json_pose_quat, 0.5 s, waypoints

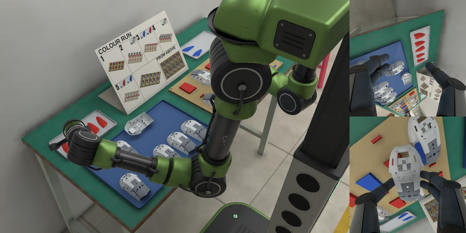R 416 -323 84, 22 14 -97, 41 89 22, 49, tips 0 -34 145, 12 33 147, -12 32 146. L 530 371 182, 43 -25 -87, 83 -27 49, 75, tips 0 47 145, 12 -46 147, -12 -46 146. Base. Camera -189 753 1050, 45 -55 -70, -77 -64 0
{"right": {"position": [0.416, -0.323, 0.084], "rotation": [0.091, 0.219, 0.967, 0.091], "gripper": 0.049, "thumb": [0.000, -0.034, 0.145], "index": [0.012, 0.033, 0.147], "middle": [-0.012, 0.032, 0.146]}, "left": {"position": [0.530, 0.371, 0.182], "rotation": [0.235, 0.789, 0.557, 0.109], "gripper": 0.075, "thumb": [0.000, 0.047, 0.145], "index": [0.012, -0.046, 0.147], "middle": [-0.012, -0.046, 0.146]}, "base": [0.000, 0.000, 0.000]}

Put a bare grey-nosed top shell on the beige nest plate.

{"right": {"position": [0.396, -0.332, 0.072], "rotation": [-0.004, 0.027, 1.000, -0.002], "gripper": 0.033, "thumb": [0.000, -0.022, 0.143], "index": [0.012, 0.022, 0.145], "middle": [-0.012, 0.022, 0.145]}, "left": {"gripper": 0.076}}
